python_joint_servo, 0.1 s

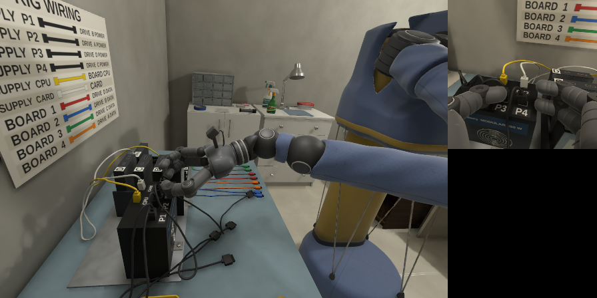R joints 66 2 103 118 -1 -46 21, 385 -1000 970, 18 -94 -30, -98 -19 0, 41, tips 0 -35 159, 15 29 160, -15 30 160. Torso joints 685. Base. Camera 787 -902 1231, -91 9 -41, 7 100 7
arm.servo_j([1.159, 0.038, 1.793, 2.053, -0.022, -0.809, 0.359])
arm.gripper.move(0.041)
arm.move_thumb(0.000, -0.035, 0.159)
arm.move_index(0.015, 0.029, 0.160)
arm.move_middle(-0.015, 0.030, 0.160)
torso.move(0.685)
base.move(0.000, 0.000, 0.000)

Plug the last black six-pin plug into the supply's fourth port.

arm.servo_j([1.159, 0.024, 1.795, 2.073, -0.028, -0.814, 0.367])
arm.move_thumb(0.000, -0.032, 0.159)
arm.move_index(0.015, 0.030, 0.160)
arm.move_middle(-0.015, 0.032, 0.160)
